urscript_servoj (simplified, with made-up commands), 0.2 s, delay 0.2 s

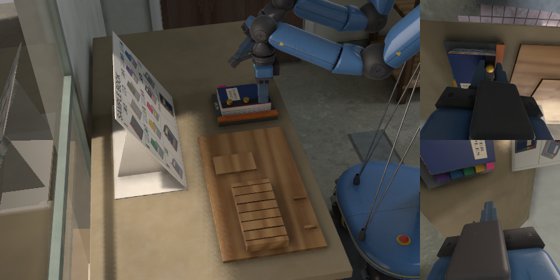R joints -5 7 110 0 -77 -86, 603 -168 109, 64 6 -76, 77 0 64, 0. L joints -23 30 78 0 -109 -165, 565 8 72, 0 0 -100, 14 99 0, 25. Torso joints 658. Base. Camera 877 1413 1109, -8 -76 -64, -99 14 -5
right: servoj([-0.0925, 0.1244, 1.9218, -0.0038, -1.3445, -1.4970])
right: rq_move(255)
left: servoj([-0.4030, 0.5305, 1.3680, 0.0021, -1.9021, -2.8788])
left: rq_move(188)
set_torso([0.658])
set_base([0.000, 0.000, 0.0000])

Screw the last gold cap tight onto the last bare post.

left: servoj([-0.4034, 0.5323, 1.3757, -0.0015, -1.9064, -2.0042])
set_base([0.000, 0.000, -0.0003])
